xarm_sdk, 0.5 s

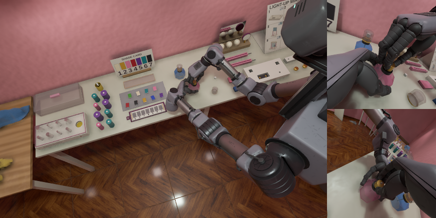R 568 -100 87, 4 9 -99, 34 94 10, 17, tips 14 31 124, 22 63 125, 5 62 124, -11 40 62, -27 38 56. L 570 -100 37, -41 -78 -47, -89 46 0, 61, tips 15 -8 124, 24 -84 126, 5 -84 125, -12 -43 55, -28 -40 51. Base. Camera 164 462 1148, 36 -26 -90, -72 -69 -9
right.set_servo_cartesian([567.9, -100.2, 87.1, 174.2, 0.1, 160.2])
right.set_gripper_position(149)
right.move_thumb(14.3, 30.7, 123.5)
right.move_index(21.9, 62.8, 124.6)
right.move_middle(5.0, 62.1, 124.5)
right.move_ring(-11.4, 40.4, 61.6)
right.move_little(-27.2, 37.9, 55.8)
left.set_servo_cartesian([569.9, -99.8, 37.3, 179.5, -62.0, -116.9])
left.set_gripper_position(541)
left.move_thumb(14.9, -8.2, 124.2)
left.move_index(23.9, -84.5, 125.5)
left.move_middle(5.0, -84.3, 124.7)
left.move_ring(-11.8, -43.3, 55.4)
left.move_little(-27.8, -40.2, 51.0)
base.move(0.0, 0.0, 0.0)

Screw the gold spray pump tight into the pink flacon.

right.set_servo_cartesian([568.1, -99.6, 87.3, 173.7, 0.1, 139.4])
right.set_gripper_position(162)
right.move_thumb(14.3, 30.2, 122.8)
right.move_index(21.9, 64.0, 125.2)
right.move_middle(5.0, 63.1, 124.6)
right.move_ring(-11.5, 40.4, 62.7)
right.move_little(-27.2, 37.9, 56.0)
left.set_servo_cartesian([570.3, -99.5, 37.2, 179.4, -61.9, -116.8])
left.set_gripper_position(408)
left.move_thumb(17.0, -31.2, 121.5)
left.move_index(23.9, -74.5, 125.3)
left.move_middle(4.0, -72.4, 122.0)
left.move_ring(-11.7, -43.3, 55.3)
left.move_little(-27.6, -40.3, 51.0)
base.move(0.1, 0.1, 0.0)
